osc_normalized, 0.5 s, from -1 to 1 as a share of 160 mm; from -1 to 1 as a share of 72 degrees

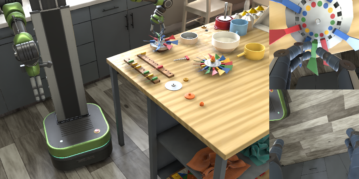R 659 -171 1046, 0 0 -100, 100 0 0, 126, tips 0 -75 146, 12 74 147, -12 74 147. L 60 689 886, 5 6 -100, -19 -98 -7, 7, tips 0 12 145, 12 -12 147, -12 -12 146. Base. Camera 1911 -129 1810, -78 26 -56, 35 93 -6

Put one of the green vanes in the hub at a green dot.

[0.000, -0.002, 0.000, 0.000, 0.000, 0.000, -1.00, 0.000, 0.000, 0.000, 0.000, 0.000, 0.000, 0.000, 0.000, 0.000, -0.003, -0.003, -0.034, 0.000, 0.000, 0.000, 1.00, 0.000, 0.000, 0.000, 0.000, 0.000, 0.000, 0.000, 0.000, 0.000, 0.000, 0.000, 0.000]
